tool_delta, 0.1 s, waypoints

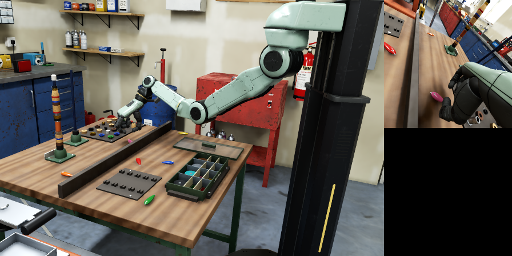R -279 515 1420, 0 100 0, -86 0 -51, 16, tips 22 32 128, 23 80 130, 8 53 90, -13 48 80. Base. Camera 562, 2 32 95, 100 -5 0

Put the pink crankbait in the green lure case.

R500500510500500500500t500500500i500500500m500500500r500500500 B500500500
